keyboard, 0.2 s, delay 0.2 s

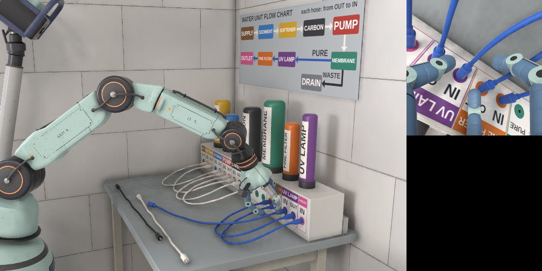R 203 456 1176, 47 88 9, -41 12 90, 49, tips 0 -33 147, 28 16 147, -28 16 146. Base. Camera 523, 0 20 98, 100 0 0

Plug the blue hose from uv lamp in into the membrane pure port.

> a41 r14 w11 k2 e9 j7 z2
